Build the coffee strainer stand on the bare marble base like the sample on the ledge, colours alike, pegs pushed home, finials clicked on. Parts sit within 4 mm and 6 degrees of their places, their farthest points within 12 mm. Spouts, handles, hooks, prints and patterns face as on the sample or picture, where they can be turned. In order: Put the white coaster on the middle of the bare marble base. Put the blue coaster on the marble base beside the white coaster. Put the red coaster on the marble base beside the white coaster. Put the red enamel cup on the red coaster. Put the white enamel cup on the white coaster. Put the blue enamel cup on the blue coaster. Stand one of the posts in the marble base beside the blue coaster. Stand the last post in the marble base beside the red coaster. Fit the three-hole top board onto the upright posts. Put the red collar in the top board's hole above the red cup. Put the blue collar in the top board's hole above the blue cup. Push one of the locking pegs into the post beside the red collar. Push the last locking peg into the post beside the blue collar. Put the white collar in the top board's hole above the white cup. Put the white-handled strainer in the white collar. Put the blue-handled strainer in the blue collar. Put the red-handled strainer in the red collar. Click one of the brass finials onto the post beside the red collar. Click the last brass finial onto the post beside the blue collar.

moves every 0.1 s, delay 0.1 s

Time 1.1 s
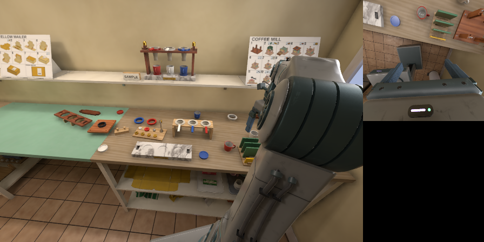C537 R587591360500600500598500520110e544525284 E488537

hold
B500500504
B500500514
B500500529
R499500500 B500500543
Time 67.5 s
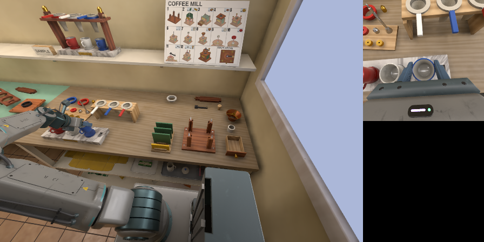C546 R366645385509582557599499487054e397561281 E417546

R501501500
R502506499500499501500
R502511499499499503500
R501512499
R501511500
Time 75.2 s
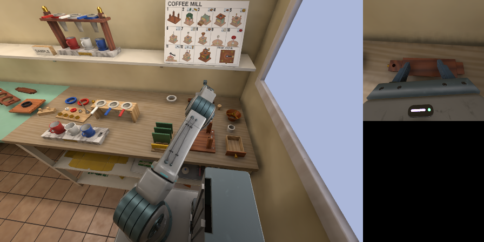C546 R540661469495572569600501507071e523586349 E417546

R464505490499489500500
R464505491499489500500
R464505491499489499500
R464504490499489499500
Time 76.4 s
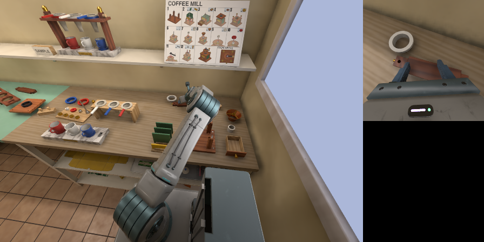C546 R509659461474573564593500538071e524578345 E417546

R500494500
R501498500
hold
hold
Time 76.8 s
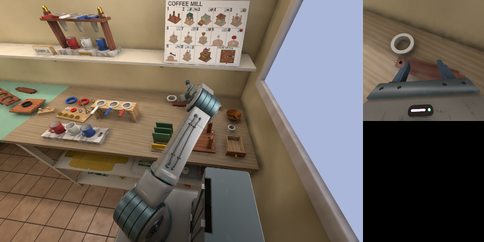C546 R509657461474573564593500538071e524577344 E417546

R499490499
R498481497499499499510
R496478487497496494500
R492482477495492490500
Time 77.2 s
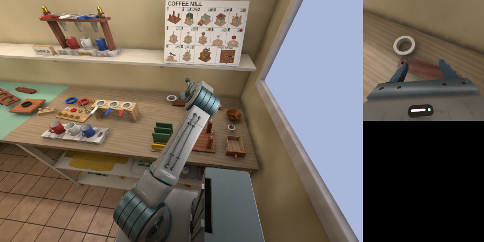C546 R509652460474574563592499539081e523574344 E417546

R490487470494489488500
R491492468493488487500
R492495472492488486500
R493496476492488485500
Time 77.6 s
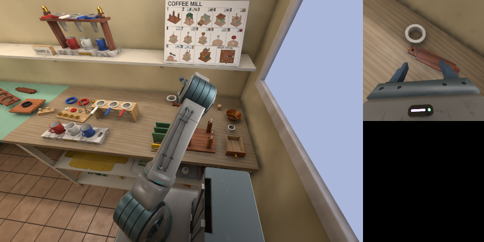C546 R505647448480583552584487553081e517561339 E417546

R495498482492488486500
R497499486492488486500
R498500492493488486500
R498501495493488486500
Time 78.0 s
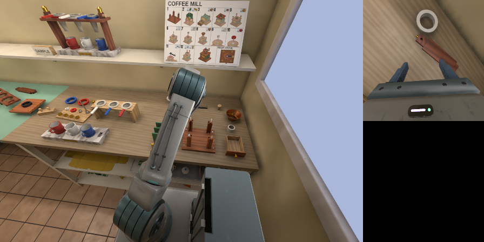C546 R503646441490591539569478569081e509555338 E417546

R499502496492488486500
R500502497492488486500
R500501497493488486500
R500500497493488486500
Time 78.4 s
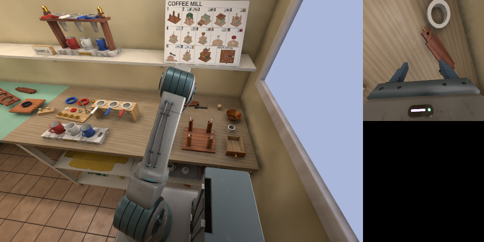C546 R503647439505596527547473584081e500555342 E417546

R500501497493488485500
R500501498493488485500
R500500498493489486500
R500500498493489486500
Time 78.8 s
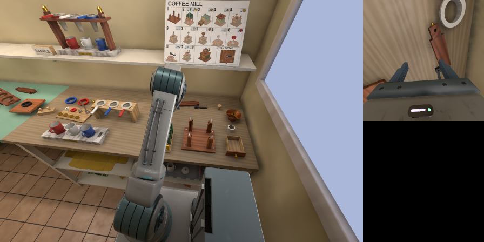C546 R503648438520596520529474592081e495556345 E417546

R499500499493488486500
R498500500492488486500
R497500503492488486500
R496501507493488486500
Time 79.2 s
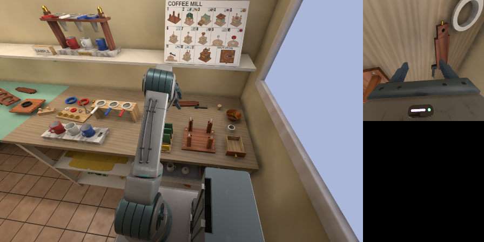C546 R503648438536592515507481598081e488558348 E417546

R493502511493488486500
R491502515493488485500
R490502520493488486500
R491504524494489487500
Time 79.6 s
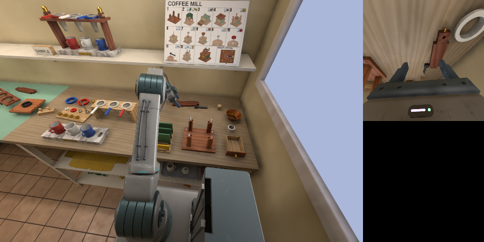C546 R499649444554583513484494599081e477568355 E417546

R498510532496493491500
R505516536498496495500
R511518526
R512515511
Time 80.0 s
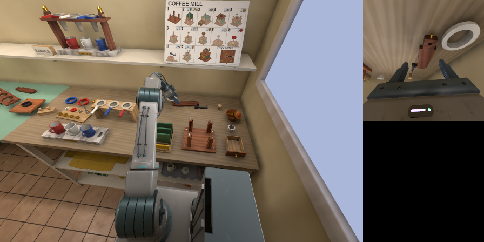C546 R500654456560579513477501597081e473583362 E417546

R508508502
hold
hold
R499499500
